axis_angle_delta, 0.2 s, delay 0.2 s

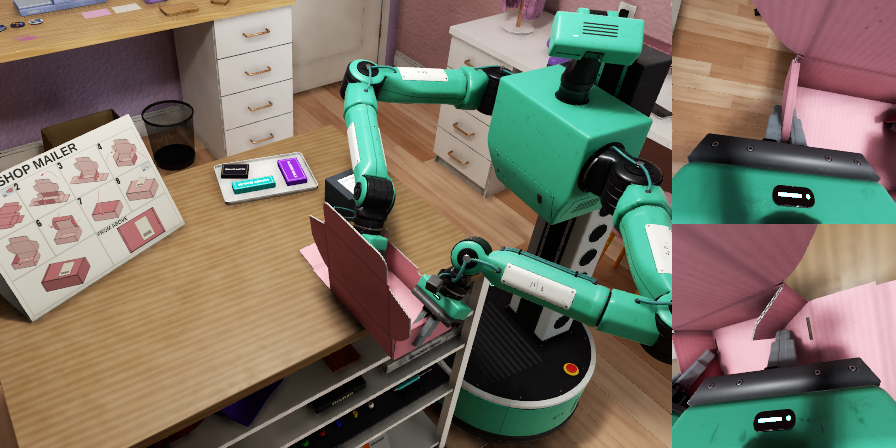R 682 106 888, 37 40 -84, 9 -92 -39, 0. L 644 298 895, 55 8 -83, 14 -99 0, 9. Base. Camera 1169 932 1864, -35 -68 -64, -90 44 3

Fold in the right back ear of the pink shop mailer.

right position: 2.1 1.9 0.0; rotation: -0.92 -0.35 0.18 8.6
left position: 0.0 0.0 0.0; rotation: -0.95 -0.15 -0.28 0.2; gripper: 0.6
base: 0.0 0.0 0.0
